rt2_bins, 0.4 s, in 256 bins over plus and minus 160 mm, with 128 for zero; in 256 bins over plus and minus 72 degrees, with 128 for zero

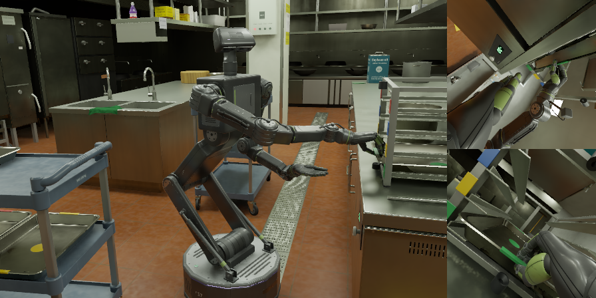R 655 175 877, 55 32 -77, 66 40 63, 0, tips 15 36 122, 21 48 124, 5 48 122, -12 47 120, -28 50 109. L 397 111 837, 37 -20 91, -81 42 42, 29, tips 55 -104 74, 26 -144 97, 4 -153 102, -18 -145 97, -40 -124 84. Base. Camera 1119 -1384 1314, -62 74 -26, 77 63 -2

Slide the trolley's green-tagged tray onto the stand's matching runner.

0 127 128 129 128 128 128 255 128 128 128 128 128 129 128 128 128 128 128 128 128 128 128 127 128 129 128 128 128 177 128 128 128 128 128 128 128 128 128 128 128 128 128 128 128 136 131 128
